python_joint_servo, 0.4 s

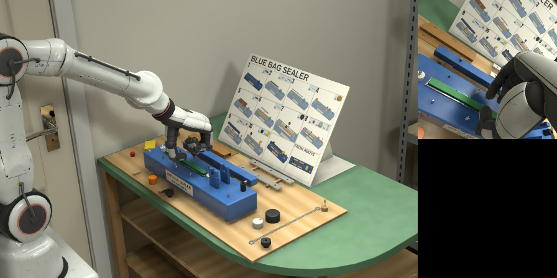R joints -8 -2 125 -23 23 19, 584 78 93, 2 2 -100, 100 -4 2, 5, tips 24 48 155, 25 86 157, 9 62 105, -14 57 94, -30 56 85. Torso joints 457. Base. Camera -321 -1293 960, 52 73 -44, 80 -60 -5
arm.servo_j([-0.146, -0.043, 2.190, -0.393, 0.406, 0.333])
arm.gripper.move(0.005)
arm.move_thumb(0.024, 0.048, 0.155)
arm.move_index(0.025, 0.086, 0.157)
arm.move_middle(0.009, 0.062, 0.105)
arm.move_ring(-0.014, 0.057, 0.094)
arm.move_little(-0.030, 0.056, 0.085)
torso.move(0.457)
base.move(0.000, 0.000, 0.000)

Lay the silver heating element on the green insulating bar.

arm.servo_j([-0.078, -0.047, 2.109, -0.651, 0.589, 0.673])
arm.move_thumb(0.024, 0.048, 0.154)
arm.move_index(0.025, 0.085, 0.156)
arm.move_little(-0.029, 0.056, 0.084)
